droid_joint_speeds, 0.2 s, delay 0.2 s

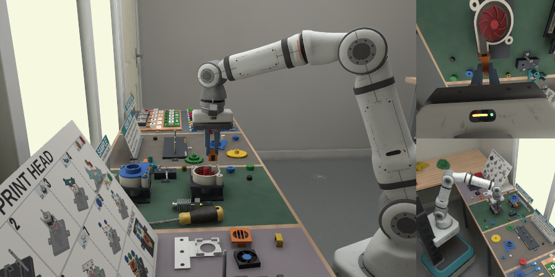R joints 51 16 92 0 72 60, 376 -400 897, -1 -1 -100, 93 -36 0, 13. Torso joints 252. Camera 813 446 1244, -43 -85 -31, -90 44 1

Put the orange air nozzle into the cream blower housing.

[0.01, 0.00, 0.03, 0.02, -0.02, -0.02, 0.92, 0.000]
